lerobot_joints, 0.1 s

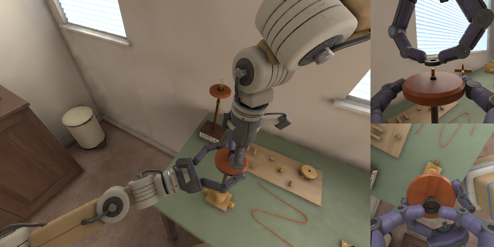R joints 127 24 -109 126 -68 24 30, 305 -179 295, 0 0 -100, -95 31 0, 17, tips 0 -18 130, 0 16 131. L joints 35 9 -75 89 -6 15 125, 307 -184 263, 8 -99 14, -100 -8 0, 76, tips 0 48 146, 0 -44 147. Torso joints 525. Base. Head -12 46. Camera 98 -17 655, 68 -14 -72, -21 -98 0
{"right_j1.pos": 127.0, "right_j2.pos": 24.0, "right_j3.pos": -109.3, "right_j4.pos": 126.4, "right_j5.pos": -67.6, "right_j6.pos": 23.9, "right_j7.pos": 29.6, "right_grip.pos": 14, "right_thumb_x.pos": 0.0, "right_thumb_y.pos": -18.3, "right_thumb_z.pos": 130.4, "right_index_x.pos": 0.0, "right_index_y.pos": 15.5, "right_index_z.pos": 130.7, "left_j1.pos": 34.7, "left_j2.pos": 9.2, "left_j3.pos": -75.1, "left_j4.pos": 88.7, "left_j5.pos": -6.1, "left_j6.pos": 14.5, "left_j7.pos": 124.9, "left_grip.pos": 60, "left_thumb_x.pos": 0.0, "left_thumb_y.pos": 48.5, "left_thumb_z.pos": 145.9, "left_index_x.pos": 0.0, "left_index_y.pos": -43.9, "left_index_z.pos": 146.6, "t1.pos": 524.7, "forward.pos": 0.0, "left.pos": 0.0, "turn_left.pos": 0.0, "pan.pos": -12.0, "tilt.pos": 46.1}

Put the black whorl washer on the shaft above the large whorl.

{"right_j1.pos": 126.9, "right_j2.pos": 24.2, "right_j3.pos": -109.2, "right_j4.pos": 126.5, "right_j5.pos": -67.4, "right_j6.pos": 23.7, "right_j7.pos": 29.6, "right_grip.pos": 2, "right_thumb_x.pos": 0.0, "right_thumb_y.pos": -12.9, "right_thumb_z.pos": 127.4, "right_index_x.pos": 0.0, "right_index_y.pos": 6.2, "right_index_z.pos": 126.3, "left_j1.pos": 34.6, "left_j2.pos": 9.3, "left_j3.pos": -75.2, "left_j4.pos": 88.7, "left_j5.pos": -6.1, "left_j6.pos": 14.5, "left_j7.pos": 124.9, "left_grip.pos": 48, "left_thumb_x.pos": 0.0, "left_thumb_y.pos": 22.0, "left_thumb_z.pos": 142.1, "left_index_x.pos": 0.0, "left_index_y.pos": -8.0, "left_index_z.pos": 138.4, "t1.pos": 524.6, "forward.pos": 0.1, "left.pos": 0.0, "turn_left.pos": 0.0, "pan.pos": -12.0, "tilt.pos": 46.0}
